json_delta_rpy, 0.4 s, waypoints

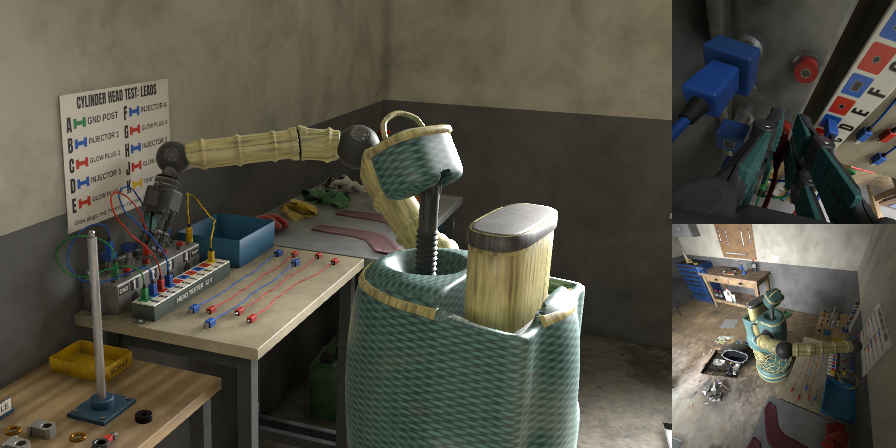R 817 9 929, -7 45 -89, -98 -19 -2, 13. Base. Camera -654 1433 1561, 52 -81 -27, -84 -55 2

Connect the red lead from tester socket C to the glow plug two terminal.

{"arm": {"position": {"x": -1.6, "y": 0.4, "z": -5.3}, "rotation": {"roll": 0.0, "pitch": -3.1, "yaw": 0.4}, "grip": 0.00}, "base": {"forward": 0.1, "left": 0.0, "turn_left": 0.0}}
